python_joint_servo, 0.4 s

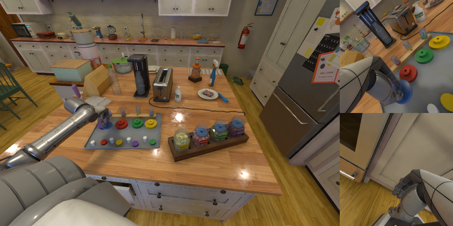R joints 0 17 -75 24 -129 44 4, -20 -318 472, 0 0 -100, -93 -37 0, 30, tips 15 28 134, 25 74 135, 6 74 135, -11 74 131. L joints -27 55 26 110 48 -62 22, 374 708 1026, 0 1 -100, -91 -42 0, 3, tips 16 -35 134, 17 -62 135, 7 -48 71, -11 -45 62. Torso joints 891. Base. Head 35 40. Camera 120 51 1599, 63 44 -64, 57 -82 0
right.servo_j([-0.006, 0.302, -1.303, 0.411, -2.258, 0.770, 0.068])
right.gripper.move(0.030)
right.move_thumb(0.015, 0.028, 0.134)
right.move_index(0.025, 0.074, 0.135)
right.move_middle(0.006, 0.074, 0.135)
right.move_ring(-0.011, 0.074, 0.131)
left.servo_j([-0.476, 0.965, 0.460, 1.923, 0.829, -1.083, 0.391])
left.gripper.move(0.003)
left.move_thumb(0.016, -0.035, 0.134)
left.move_index(0.017, -0.062, 0.135)
left.move_middle(0.007, -0.048, 0.071)
left.move_ring(-0.011, -0.045, 0.062)
torso.move(0.891)
base.move(0.000, 0.000, 0.000)
head.move(0.612, 0.699)

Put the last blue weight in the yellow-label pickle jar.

left.servo_j([-0.363, 1.075, 0.349, 2.067, 0.966, -1.129, 0.317])
left.gripper.move(0.000)
left.move_thumb(0.017, -0.049, 0.129)
left.move_index(0.019, -0.049, 0.130)
left.move_middle(0.007, -0.049, 0.068)
left.move_ring(-0.011, -0.045, 0.061)
